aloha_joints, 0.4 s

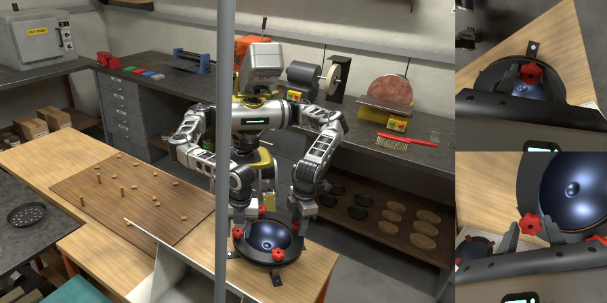R joints 93 19 -84 57 -91 97 -132, 575 -143 100, 0 1 -100, 18 98 1, 46. L joints 108 4 -117 51 -61 83 134, 567 52 100, 0 1 -100, 100 6 1, 46. Torso joints 381. Base. Camera 1298 -297 823, -85 13 -51, 14 99 3
[1.877, 0.069, -2.037, 0.884, -1.059, 1.444, 2.344, 0.42, 1.629, 0.339, -1.474, 0.993, -1.583, 1.696, -2.304, 0.42, 0.381, 0.000, 0.000, 0.000]

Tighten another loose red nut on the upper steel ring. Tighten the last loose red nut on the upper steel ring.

[1.878, 0.069, -2.037, 0.885, -1.057, 1.445, 2.364, 0.00, 1.630, 0.336, -1.476, 0.991, -1.585, 1.699, -2.318, 0.00, 0.381, 0.000, 0.000, 0.000]
